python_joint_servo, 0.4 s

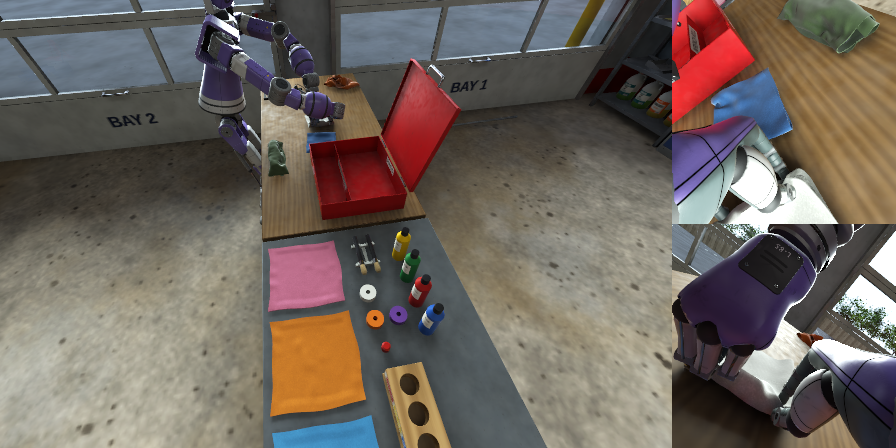R joints 67 37 -70 42 133 -76 -106, 497 -208 890, 0 34 -94, 1 94 34, 0, tips 15 36 124, 16 57 125, 6 43 69, -10 40 62. L joints 98 -23 -131 52 -58 42 154, 395 -207 890, 0 34 -94, 0 94 34, 0, tips 14 -37 124, 16 -58 125, 6 -43 69, -10 -40 62. Torso joints 520. Base. Camera 277 -1669 1734, 10 64 -76, 98 -18 -2
right.servo_j([1.174, 0.648, -1.216, 0.731, 2.313, -1.325, -1.856])
right.gripper.move(0.000)
right.move_thumb(0.015, 0.036, 0.124)
right.move_index(0.016, 0.057, 0.125)
right.move_middle(0.006, 0.043, 0.069)
right.move_ring(-0.010, 0.040, 0.062)
left.servo_j([1.710, -0.409, -2.287, 0.903, -1.008, 0.730, 2.688])
left.gripper.move(0.000)
left.move_thumb(0.014, -0.037, 0.124)
left.move_index(0.016, -0.058, 0.125)
left.move_middle(0.006, -0.043, 0.069)
left.move_ring(-0.010, -0.040, 0.062)
torso.move(0.520)
base.move(0.000, 0.000, 0.000)

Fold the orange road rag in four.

right.gripper.move(0.010)
right.move_thumb(0.015, 0.030, 0.124)
right.move_index(0.015, 0.064, 0.125)
right.move_middle(0.006, 0.044, 0.074)
right.move_ring(-0.010, 0.040, 0.065)
left.gripper.move(0.010)
left.move_thumb(0.016, -0.029, 0.125)
left.move_index(0.015, -0.065, 0.125)
left.move_middle(0.006, -0.043, 0.074)
left.move_ring(-0.010, -0.040, 0.066)
